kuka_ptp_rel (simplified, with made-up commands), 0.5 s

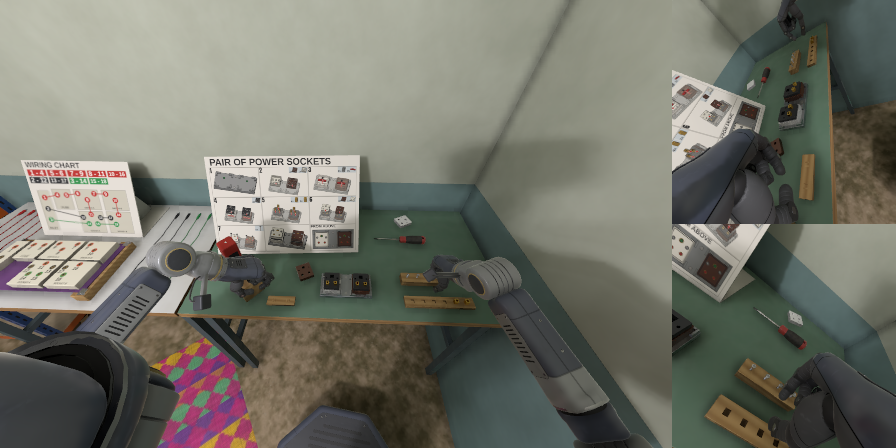R joints 63 42 -82 103 30 -70 22, 507 -214 108, 0 0 -100, 99 13 0, 11, tips 15 28 125, 15 65 125, 6 44 74, -10 40 66, -21 39 59. L joints 95 55 -92 110 80 -70 -40, 384 280 132, 0 0 -100, -64 77 0, 4, tips 17 -33 107, 18 -61 108, 6 -43 74, -10 -40 66, -21 -39 60. Torso joints 629. Base. Camera 113 14 694, 70 12 -70, 17 -99 0

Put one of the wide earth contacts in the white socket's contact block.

R: PTP_REL {A1 11.62, A2 -0.33, A3 -1.08, A4 -8.46, A5 8.88, A6 9.13, A7 -16.88}
R: GRIP(11.3)
L: PTP_REL {A1 -0.01, A2 -0.06, A3 -0.06, A4 -0.12, A5 -0.03, A6 0.05, A7 -0.10}
L: GRIP(4.2)
